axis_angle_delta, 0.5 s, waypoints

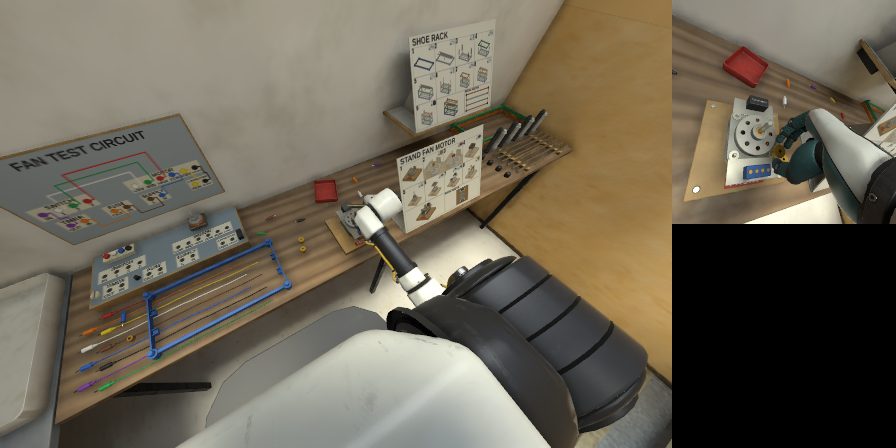R 422 -374 898, -1 1 -100, 87 -49 -1, 23, tips 14 28 124, 24 67 126, 6 66 125, -10 42 61, -22 40 54. Base. Head -29 55. Camera 53 -37 1553, 50 -28 -82, -49 -87 0

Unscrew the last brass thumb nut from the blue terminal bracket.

position: 0.2 0.1 -0.3; rotation: -0.01 0.01 -1.00 68.0; gripper: 2.3; thumb: 0.0 0.0 0.0; index: -0.1 -0.1 0.0; middle: 0.0 0.0 0.0; ring: 0.0 -0.1 0.4; little: 0.0 -0.1 0.5
base: 0.0 0.0 0.0
